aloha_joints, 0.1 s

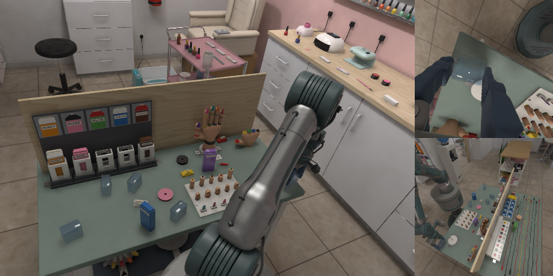R joints 82 45 96 6 38 -75, 125 -583 48, 7 -1 -100, 22 98 0, 58. Torso joints 157. Base. Camera -98 290 878, 46 -62 -63, -74 -67 12
[1.438, 0.784, 1.672, 0.109, 0.664, -1.302, 0.65, 0.157, 0.000, 0.000, 0.000]

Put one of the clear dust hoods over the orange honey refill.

[1.420, 0.708, 1.715, 0.103, 0.694, -1.268, 0.61, 0.157, 0.000, 0.000, 0.000]
